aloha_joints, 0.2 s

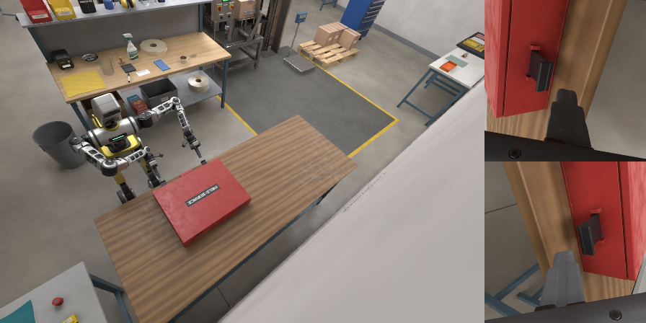R joints 94 -14 -111 103 -139 97 34, 402 112 58, 82 -1 -58, 58 -1 82, 0. L joints 100 112 -118 122 -129 25 -59, 404 460 58, 82 -1 -58, -58 1 -82, 0. Torso joints 343. Base. Camera 1347 -109 1512, -39 45 -80, 62 77 13
[1.753, 1.954, -2.064, 2.137, -2.251, 0.430, -1.037, 0.00, 1.635, -0.238, -1.936, 1.806, -2.420, 1.700, 0.590, 0.00, 0.343, 0.000, 0.000, 0.000]

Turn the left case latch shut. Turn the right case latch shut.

[1.795, 1.915, -2.136, 2.110, -2.331, 0.417, -0.961, 0.00, 1.616, -0.237, -1.967, 1.774, -2.448, 1.664, 0.589, 0.00, 0.343, 0.000, 0.000, 0.000]
